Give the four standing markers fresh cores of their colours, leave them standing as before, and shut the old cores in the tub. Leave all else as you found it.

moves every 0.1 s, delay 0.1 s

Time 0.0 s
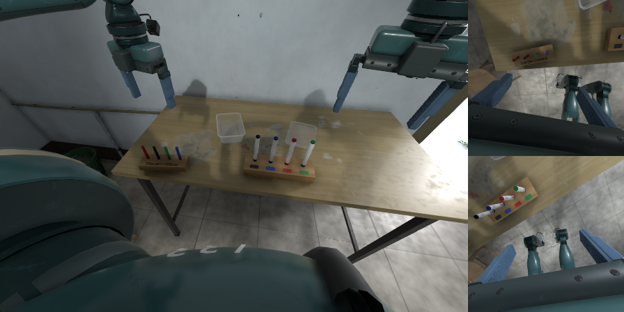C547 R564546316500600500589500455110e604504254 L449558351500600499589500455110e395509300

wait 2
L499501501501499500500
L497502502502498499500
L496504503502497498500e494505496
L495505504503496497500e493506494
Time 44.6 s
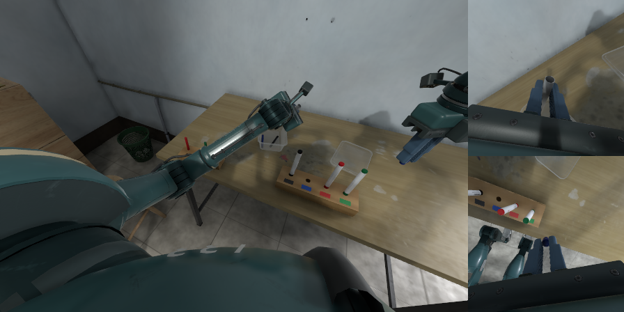C547 R598572314500600500599500513012e620521243 L556581380554538575550557435013e463592315

L510495453490496486500e509518479
L510495454491496485500
L510496454491497485500
L509496454490497486500
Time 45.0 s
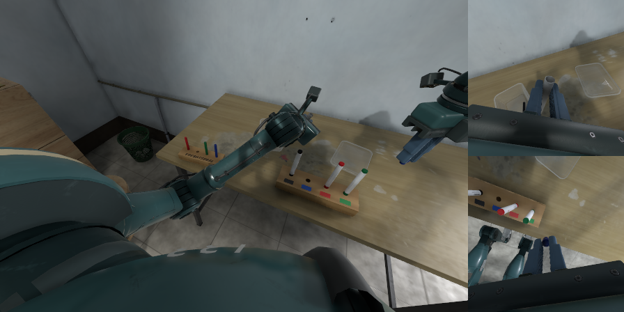C547 R598572314500600500599500513012e620521243 L560579358558537572566531431013e468602303

L509496454490496486500
L509499455490496486500
L508509459491496487500
L506520467493497489500
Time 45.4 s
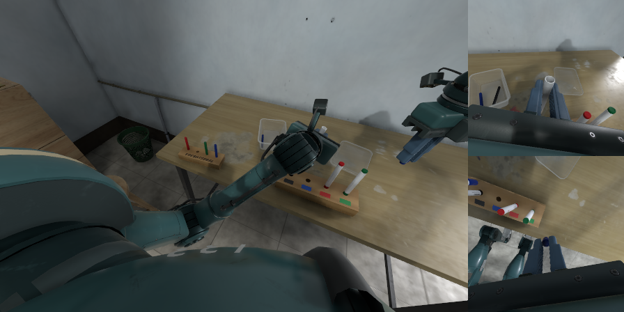C547 R598572314500600500599500513012e620521243 L563579339561535571574507433013e473608288

L504525480496499493500
L502523493
L500515499
hold
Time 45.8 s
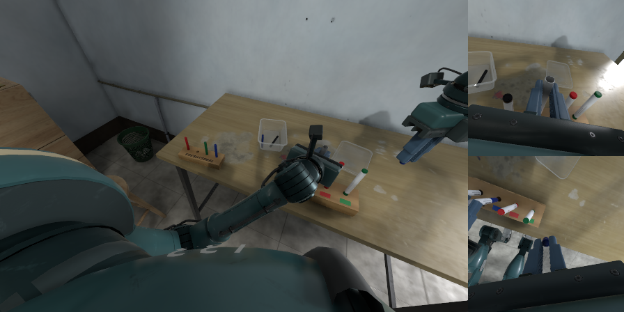C547 R598572314500600500599500513012e620521243 L564588334563534570575499433013e470612280

hold
hold
L501505501
L501511501
L500514500
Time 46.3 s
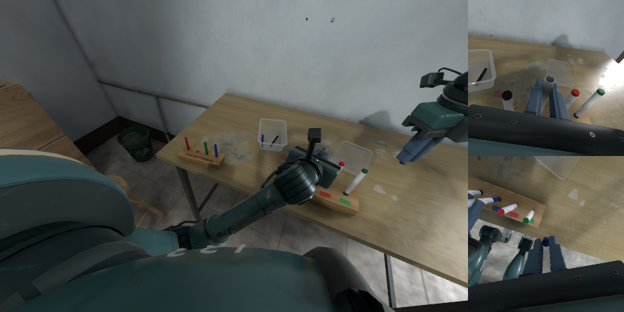C547 R598572314500600500599500513012e620521243 L564590334563534570574500433013e469612280

L500515500
L500516500
L500516500e492502498
L500510500e495501500
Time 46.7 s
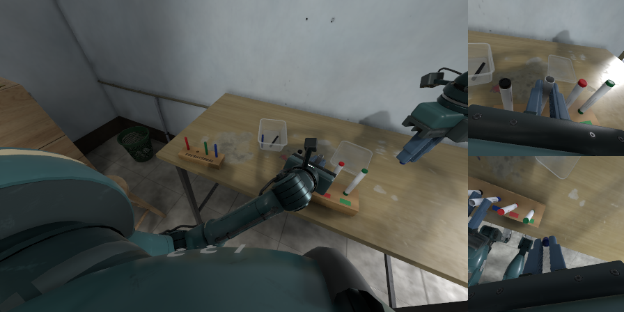C547 R598572314500600500599500513012e620521243 L564596334563534570574500433013e467613278

Le498500500
hold
hold
L500500500500500500513
hold
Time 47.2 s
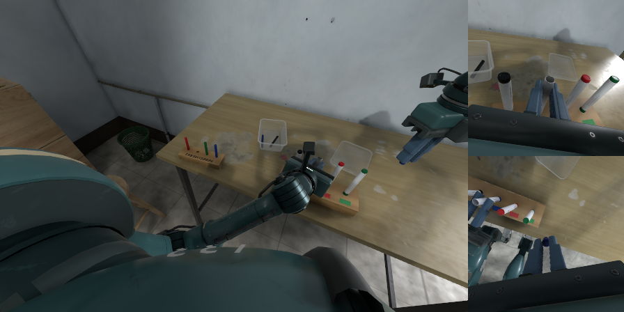C547 R598572314500600500599500513012e620521243 L564598334563534570574500433013e465614278

hold
hold
L498499498
L489495488
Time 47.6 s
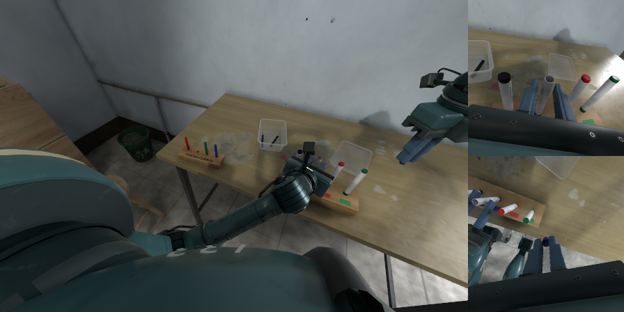C547 R598572314500600500599500513012e620521243 L564598334563534570574500433026e465614278

L477491480500499501500
L463491487498497501500
L452495501497495502500
L446500512496493503500e465501501
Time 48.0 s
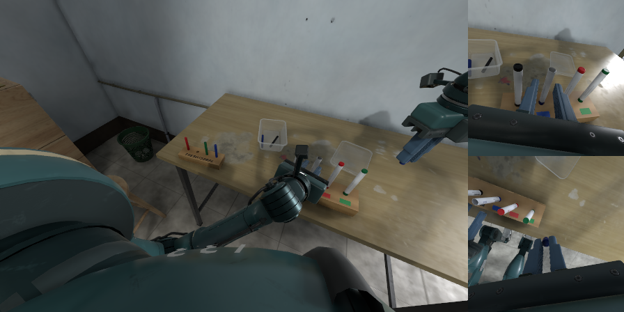C547 R598572314500600500599500513012e620521243 L555595328561535571576499435026e459615274

L444502519496493503500e464499504
L444503522495492503500e464498504
L444504522495492503500
L445503521495492503500
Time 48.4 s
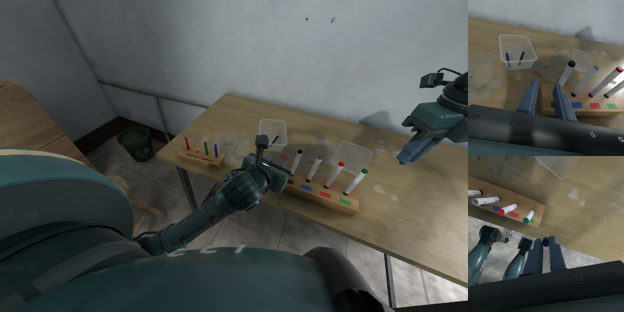C547 R598572314500600500599500513012e620521243 L531595335553542574582499442026e444615275

L444503521495492503500
L445503521495492503500
L445504521496492503500
L447503520496493503500
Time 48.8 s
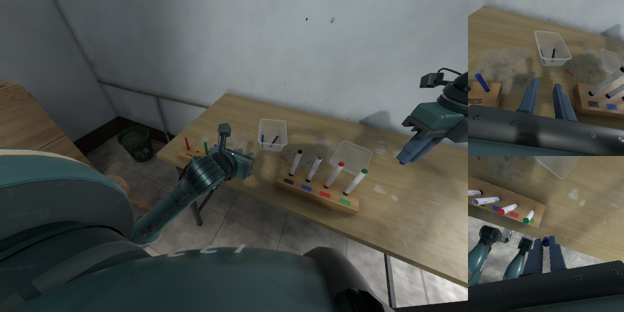C547 R598572314500600500599500513012e620521243 L508597344542550576588499452026e429612275

L451503519496493503500
L458502516496494503500
L466502513497495502500e479489500
L480501507e487493500
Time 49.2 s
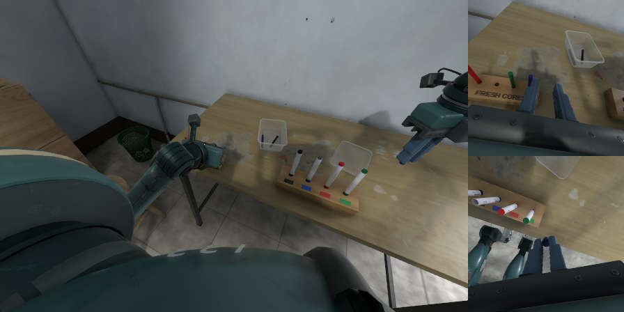C547 R598572314500600500599500513012e620521243 L487598352533556576592500460026e416607275

Le496497500
hold
hold
L504507509500499500500
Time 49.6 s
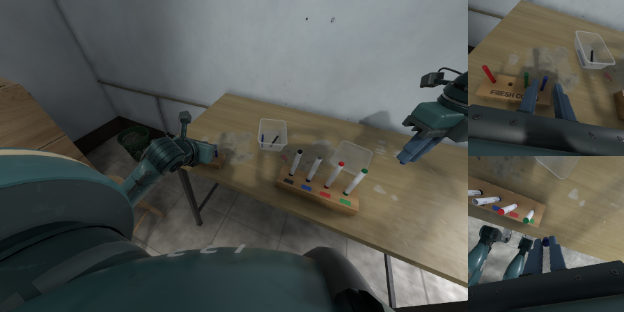C547 R598572314500600500599500513012e620521243 L482598354531557576593500462026e412605275

L507513518
L508515520
L507512516
L504507509
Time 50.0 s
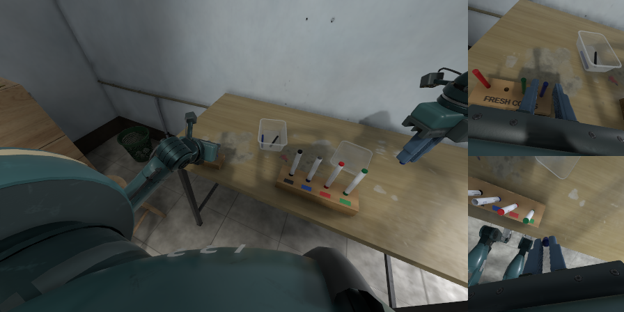C547 R598572314500600500599500513012e620521243 L485604360530557576593500463026e416606278

hold
hold
L499500500500500500474
hold
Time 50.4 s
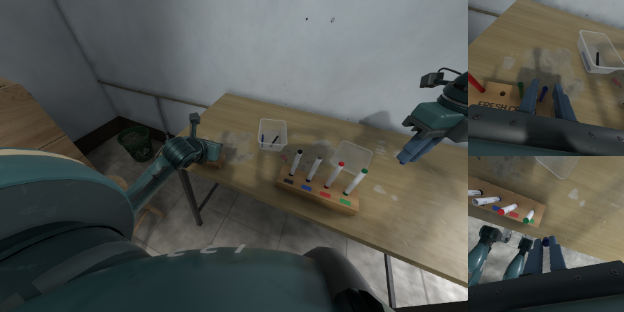C547 R598572314500600500599500513012e620521243 L486605362530557576593500463026e417606278

L500500500
hold
hold
hold
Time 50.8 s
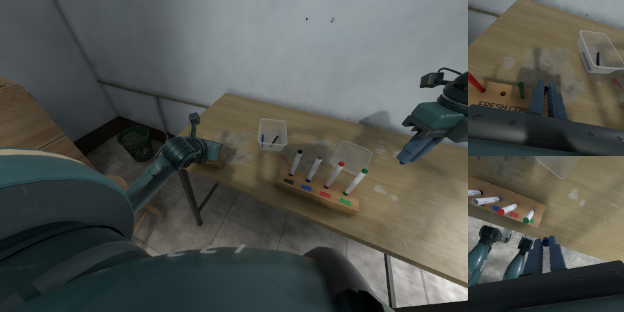C547 R598572314500600500599500513012e620521243 L486605362530557576593500463008e417606278

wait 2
L500484500
L501468499
L507457499500501500500
L516456498500502500500
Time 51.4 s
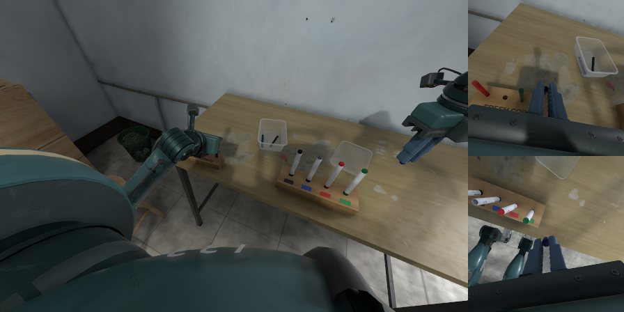C547 R598572314500600500599500513012e620521243 L486596362530557576593500463008e417605282

L530463496500504500500
L542472494500505500500
L548477493500505500500
L549479493500506500500
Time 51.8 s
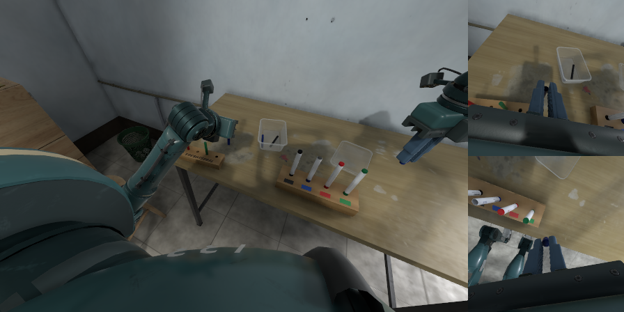C547 R598572314500600500599500513012e620521243 L503580359535557574590500457008e435602301

L549481492500506500500
L550482489500506500500
L550483486500506500500
L549485484500507499500
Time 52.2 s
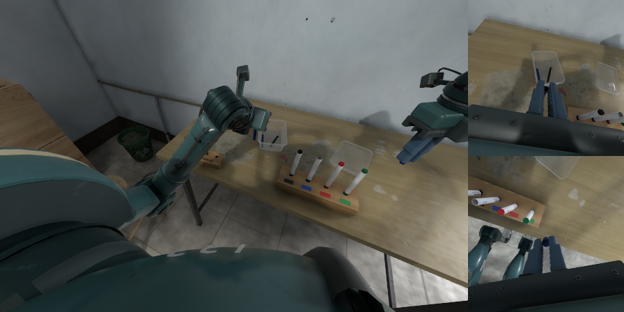C547 R598572314500600500599500513012e620521243 L521573355540557571587501450008e449600308

L548487480500507499500
L547488477500507500500
L547490475500507500500
L546492473500507500500
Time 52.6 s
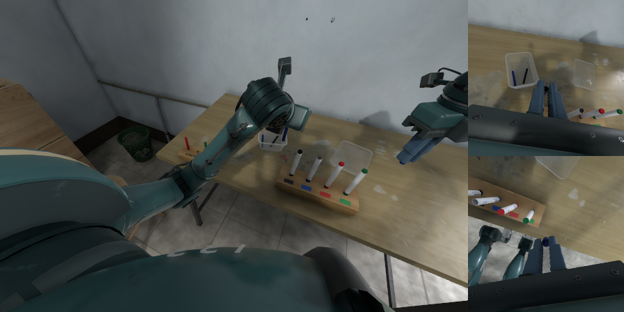C547 R598572314500600500599500513012e620521243 L542567347547557567581501442008e467595311

L545494472500507500500e533489496
L543497473500506500500e528490495
L531507481500504499500
L517516489500503499500
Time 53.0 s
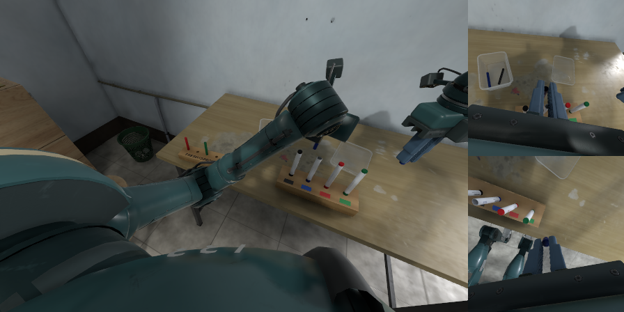C547 R598572314500600500599500513012e620521243 L561567335553557562576501435008e482591308

L506513496
L501505499
hold
hold
L499501499
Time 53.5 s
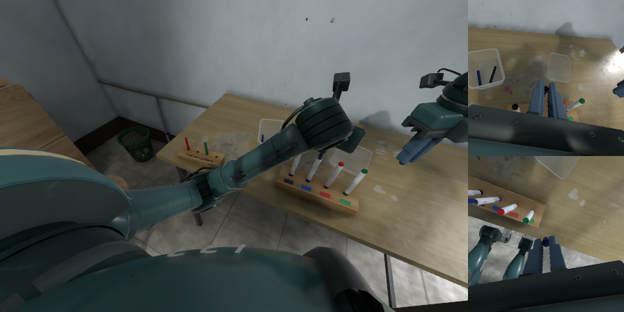C547 R598572314500600500599500513012e620521243 L563570333554557561575500434008e482593306

L499502497
hold
L500501499
L500504500
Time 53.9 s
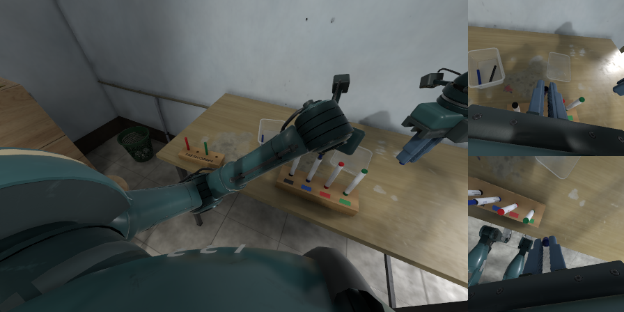C547 R598572314500600500599500513012e620521243 L563570333554557562575500434008e481593306

L500507500
L500505500
L500502500
hold
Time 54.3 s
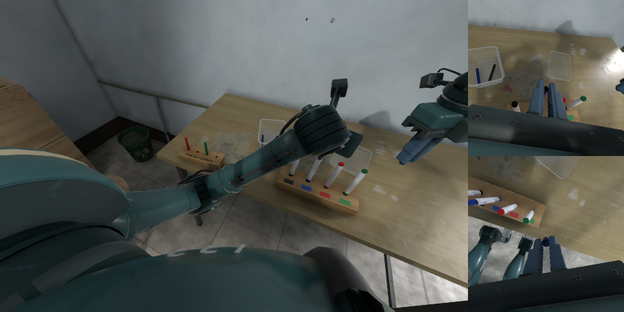C547 R598572314500600500599500513012e620521243 L563572333554557561575500434008e480594306

hold
L500511500
L500522500
L500528500
L500528500
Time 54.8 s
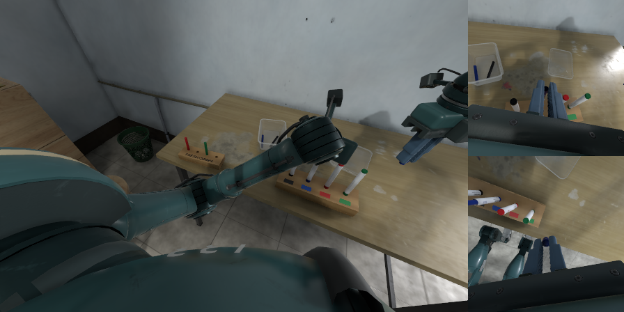C547 R598572314500600500599500513012e620521243 L563578333554557562575500434008e478597304

L500524500
L500518500
L499510500
L500503500500500500524
